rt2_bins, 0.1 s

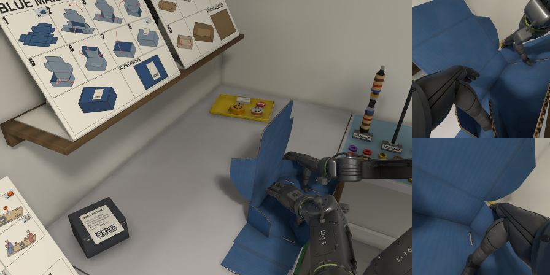R 490 -171 788, 47 4 -88, 83 -37 43, 81, tips 11 -32 89, 18 98 98, 4 100 99, -10 101 95, -24 98 78. L 431 20 832, 30 -27 -91, -80 44 -40, 81, tips 12 16 100, 18 -95 101, 4 -96 102, -11 -96 98, -24 -93 82. Base. Camera 214 721 1507, 48 -69 -54, -82 -57 0

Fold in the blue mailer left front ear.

0 128 128 128 128 128 128 0 129 128 128 128 128 128 128 128 128 128 128 128 128 128 128 123 124 123 133 137 128 0 128 128 128 128 128 128 128 128 128 128 128 128 128 128 128 128 128 128
